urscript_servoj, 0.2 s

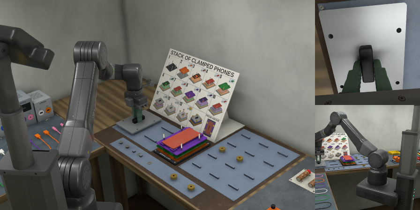R joints 1 60 56 0 64 40, 711 -79 29, 0 0 -100, -66 -75 0, 20. Torso joints 472. Camera -1004 -496 1038, 87 16 -47, 15 -99 -7
servoj([0.0223, 1.0514, 0.9695, 0.0041, 1.1211, 0.6972])
rq_move(210)
set_torso([0.472])

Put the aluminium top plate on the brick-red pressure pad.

servoj([0.0223, 1.0337, 0.9606, 0.0036, 1.1479, 0.6979])
rq_move(255)
